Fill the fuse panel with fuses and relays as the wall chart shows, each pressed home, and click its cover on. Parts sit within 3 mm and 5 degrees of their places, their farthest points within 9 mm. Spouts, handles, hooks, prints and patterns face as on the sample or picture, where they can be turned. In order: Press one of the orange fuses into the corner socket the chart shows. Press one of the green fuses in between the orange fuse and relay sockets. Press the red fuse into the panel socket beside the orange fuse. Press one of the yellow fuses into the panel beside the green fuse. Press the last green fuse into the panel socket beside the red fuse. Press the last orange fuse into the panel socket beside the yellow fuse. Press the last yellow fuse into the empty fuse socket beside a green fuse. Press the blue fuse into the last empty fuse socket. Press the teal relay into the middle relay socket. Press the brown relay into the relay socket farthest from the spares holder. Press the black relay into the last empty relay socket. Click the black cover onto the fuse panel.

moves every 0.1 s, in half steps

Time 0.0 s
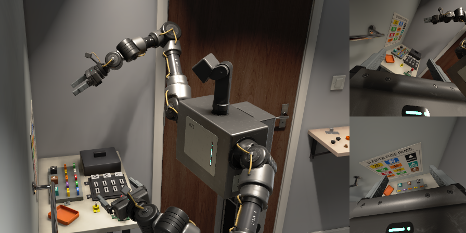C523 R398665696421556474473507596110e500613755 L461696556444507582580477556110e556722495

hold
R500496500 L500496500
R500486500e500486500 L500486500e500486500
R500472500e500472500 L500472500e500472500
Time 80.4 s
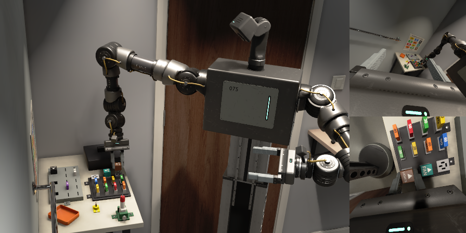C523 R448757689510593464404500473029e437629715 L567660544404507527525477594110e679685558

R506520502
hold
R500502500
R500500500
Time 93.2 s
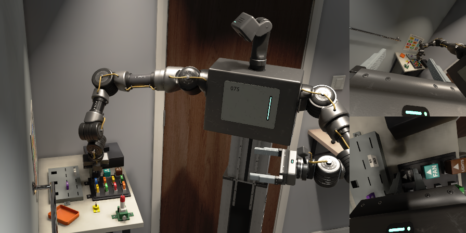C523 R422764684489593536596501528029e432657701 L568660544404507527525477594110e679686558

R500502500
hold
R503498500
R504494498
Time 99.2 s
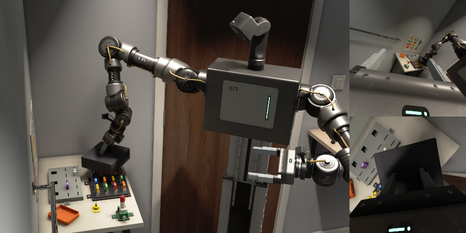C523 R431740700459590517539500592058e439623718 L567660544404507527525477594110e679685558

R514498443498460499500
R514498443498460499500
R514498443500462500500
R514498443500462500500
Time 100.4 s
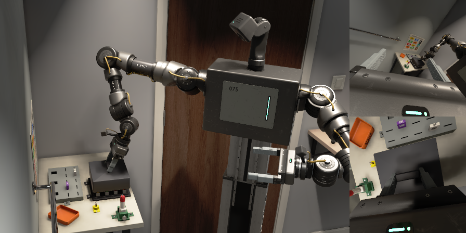C523 R438747672458590487473500596058e437635717 L567660544404507527525477594110e679685558

R500528503
R502518501
hold
R502502501
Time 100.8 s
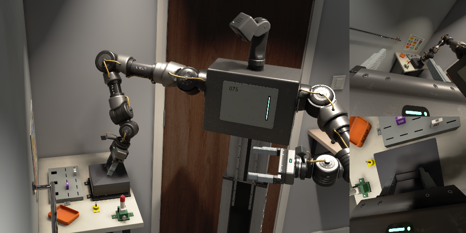C523 R438751672458590488472500596058e436638715 L567660544404507527525477594110e679685558

hold
hold
hold
R501502498
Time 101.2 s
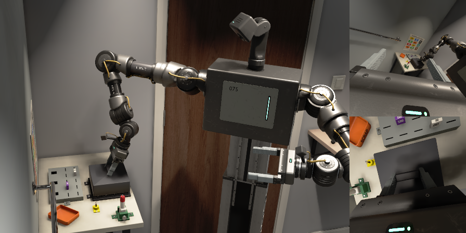C523 R438751673458590488472500596058e436638715 L567660544404507527525477594110e679685558

R501508498500502500500
R501512498
R500512500
R500512500
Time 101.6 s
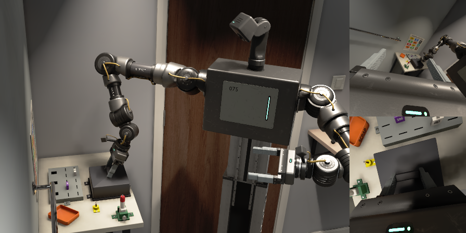C523 R438754672458590488473500596058e436640714 L567660544404507527525477594110e679685558

R500512500
R500512500
R498518499
R496522499
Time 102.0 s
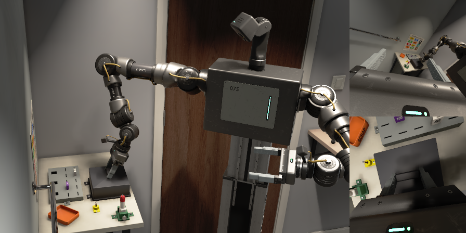C523 R438755672457590488473500596058e435641714 L568660544404507527525478594110e679685558

R497522498
R496526499
R496528499
hold
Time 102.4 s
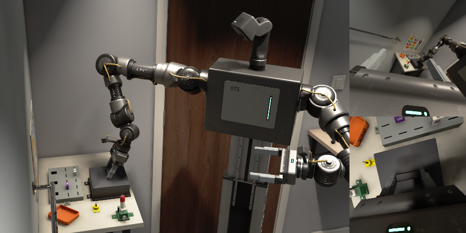C523 R438755672457589487473500596058e435641713 L568660544404507527525478594110e679685558

hold
hold
R498514499
R501502498
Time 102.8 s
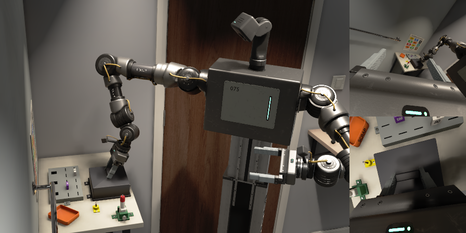C523 R438755672456589487473500596058e435642713 L568660544404507527525478594110e679686558

R503496500
R503494500
hold
hold
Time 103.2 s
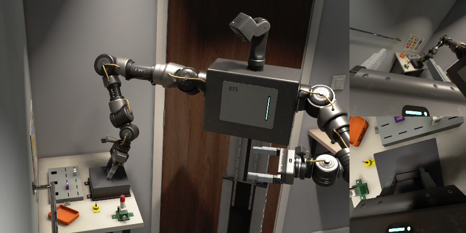C523 R438755672457589488473500596058e435641714 L567660544404507527525477594110e679686558

hold
hold
R501494498500500500519
hold
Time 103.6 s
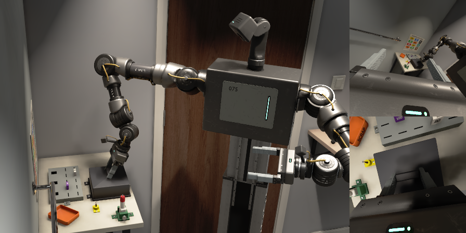C523 R438755672458590488473500596058e435641714 L567660544404507527525477594110e679685558

hold
hold
hold
hold
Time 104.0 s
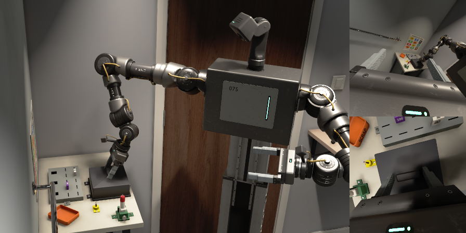C523 R438754672457590488473500596077e435641714 L567660544404507527525477594110e679685558

hold
hold
R500500503
R500492503
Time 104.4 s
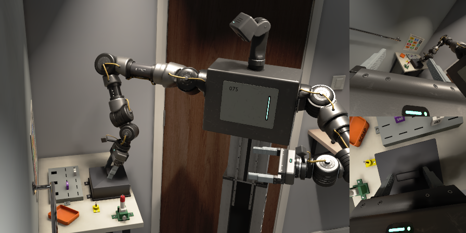C523 R438754672457590488473500596077e435641714 L567660544404507527525477594110e679685558

R502478501
R501462498
R500452500
R500448500
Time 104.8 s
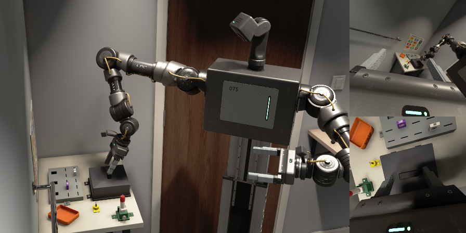C523 R438746672457590488473500596077e437635716 L567660544404507527525477594110e679685558

R500450500
R500462500
R500474500
R499486502
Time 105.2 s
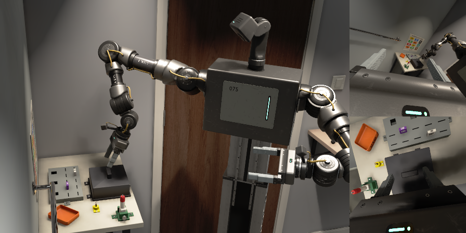C523 R438739672457590488473500596077e438629718 L567660544404507527525477594110e679685558

hold
R500500500
hold
hold
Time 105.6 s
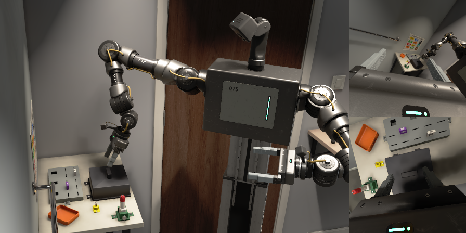C523 R438738672457590488473500596077e439628718 L567660544404507527525477594110e679685558

hold
hold
hold
hold
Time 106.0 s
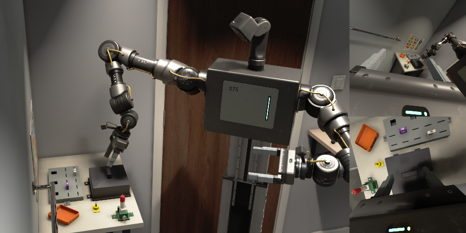C523 R438738672457590488473500596077e439628718 L567660544404507527525477594110e679685558

hold
hold
hold
hold
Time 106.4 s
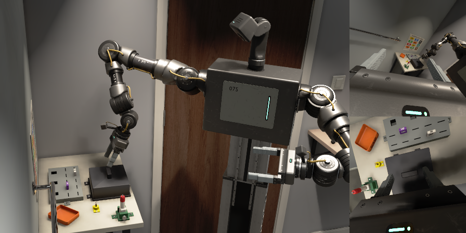C523 R438738672457590488473500596077e439628718 L567660544404507527525477594110e679685558

hold
hold
hold
hold
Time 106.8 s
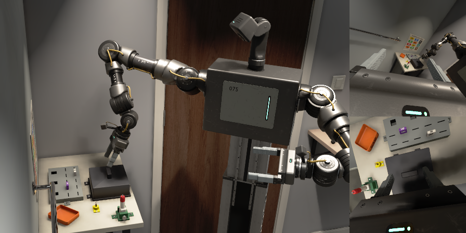C523 R438738672457590488473500596077e439628718 L567660544404507527525477594110e679685558

done
